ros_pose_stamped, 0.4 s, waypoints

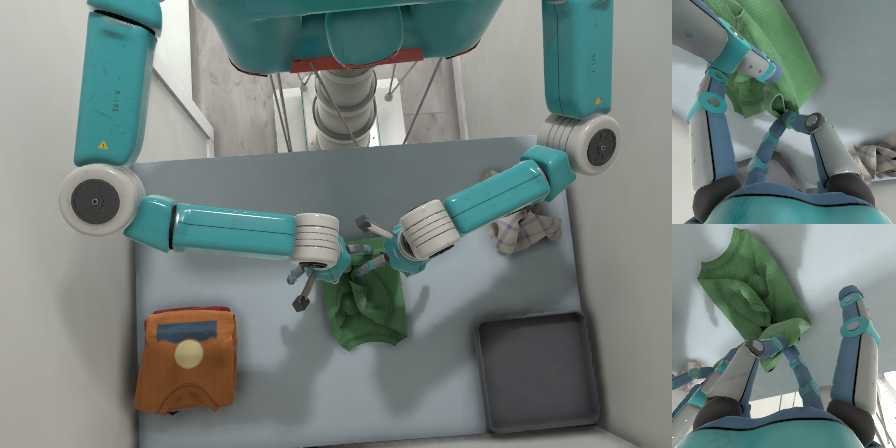R 437 -79 945, 12 8 -99, -96 -26 -13, 0, tips 0 -5 123, 75 0 122, 0 8 124, -75 0 122. L 436 46 943, 11 -12 -99, -96 -26 -8, 0, tips 0 6 123, 75 0 122, 0 -6 122, -76 0 122. Base. Camera 493 -74 1932, -13 1 -99, 10 99 0
right_pose: {position: {x: 0.4370, y: -0.0787, z: 0.9450}, orientation: {x: -0.792, y: 0.606, z: -0.022, w: 0.068}}
right_gripper: {position: 0.0000}
right_thumb: {thumb_x: 0.0000, thumb_y: -0.0052, thumb_z: 0.1234}
right_index: {index_x: 0.0754, index_y: 0.0000, index_z: 0.1220}
right_middle: {middle_x: 0.0000, middle_y: 0.0079, middle_z: 0.1240}
right_ring: {ring_x: -0.0754, ring_y: 0.0000, ring_z: 0.1220}
left_pose: {position: {x: 0.4364, y: 0.0460, z: 0.9428}, orientation: {x: 0.789, y: -0.609, z: 0.078, w: 0.013}}
left_gripper: {position: 0.0000}
left_thumb: {thumb_x: 0.0000, thumb_y: 0.0062, thumb_z: 0.1232}
left_index: {index_x: 0.0751, index_y: 0.0000, index_z: 0.1220}
left_middle: {middle_x: 0.0000, middle_y: -0.0058, middle_z: 0.1222}
left_ring: {ring_x: -0.0755, ring_y: 0.0000, ring_z: 0.1219}
base: {forward: 0.0000, left: 0.0000, turn_left: 0.000}

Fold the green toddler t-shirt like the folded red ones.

right_pose: {position: {x: 0.4765, y: -0.0769, z: 0.9262}, orientation: {x: -0.791, y: 0.604, z: -0.049, w: 0.089}}
right_thumb: {thumb_x: 0.0000, thumb_y: 0.0278, thumb_z: 0.0926}
right_index: {index_x: 0.0757, index_y: 0.0000, index_z: 0.1220}
right_middle: {middle_x: 0.0000, middle_y: -0.0364, middle_z: 0.0734}
right_ring: {ring_x: -0.0753, ring_y: 0.0000, ring_z: 0.1221}
left_pose: {position: {x: 0.4788, y: 0.0483, z: 0.9261}, orientation: {x: 0.786, y: -0.608, z: 0.108, w: -0.012}}
left_thumb: {thumb_x: 0.0000, thumb_y: -0.0269, thumb_z: 0.0927}
left_index: {index_x: 0.0754, index_y: 0.0000, index_z: 0.1223}
left_middle: {middle_x: 0.0000, middle_y: 0.0341, middle_z: 0.0765}
left_ring: {ring_x: -0.0754, ring_y: 0.0000, ring_z: 0.1220}
base: {forward: 0.0004, left: 0.0000, turn_left: -0.001}
